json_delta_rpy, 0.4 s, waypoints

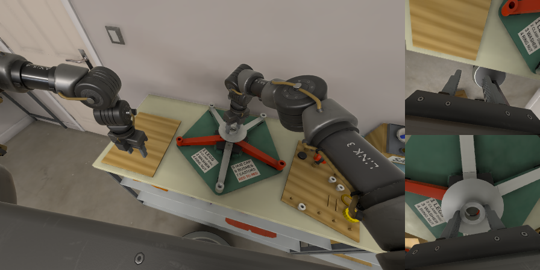R 642 -56 129, 0 0 -100, 61 -80 0, 53. L 400 310 203, 0 0 -100, -12 -99 0, 51. Base. Head 9 52. Camera 125 12 718, 61 10 -79, 16 -99 0

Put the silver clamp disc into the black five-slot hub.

{"right": {"position": {"x": -0.1, "y": -0.6, "z": -36.4}, "rotation": {"roll": -0.4, "pitch": -0.1, "yaw": 0.0}, "grip": 0.37}, "left": {"position": {"x": 0.0, "y": 0.1, "z": 0.0}}}
